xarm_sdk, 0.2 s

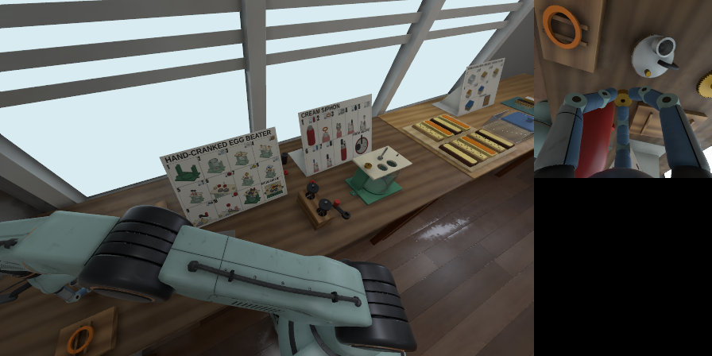R 340 572 97, -3 -6 -100, 97 -24 -1, 19, tips 0 -18 146, 15 8 146, -15 9 146. Base. Head -25 50. Camera 38 177 666, 58 -27 -76, -42 -91 0
arm.set_servo_cartesian([339.9, 572.1, 96.7, -179.1, 3.7, 75.9])
arm.set_gripper_position(116)
arm.move_thumb(0.0, -17.9, 145.6)
arm.move_index(15.5, 8.3, 145.6)
arm.move_middle(-15.4, 8.8, 145.9)
base.move(0.0, 0.0, 0.0)
head.move(-25.0, 49.9)

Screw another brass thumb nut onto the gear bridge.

arm.set_servo_cartesian([342.4, 583.9, 120.5, -178.6, 3.9, 75.9])
arm.set_gripper_position(28)
arm.move_thumb(0.0, -8.9, 141.3)
arm.move_index(2.5, 1.6, 138.7)
arm.move_middle(-2.3, 1.3, 138.8)
base.move(0.0, -0.1, 0.0)
head.move(-24.9, 50.0)
